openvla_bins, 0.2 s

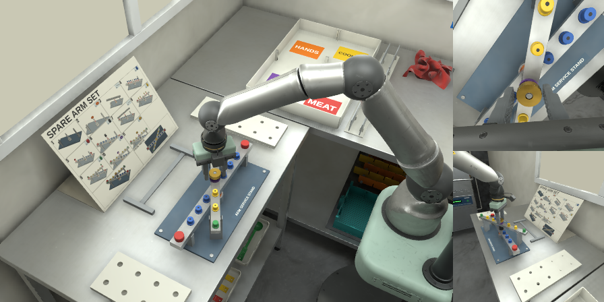R -34 65 1255, -1 68 73, 96 -21 20, 41. Camera 1089, 0 -68 -73

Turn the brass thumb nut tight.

128 128 128 128 71 67 95
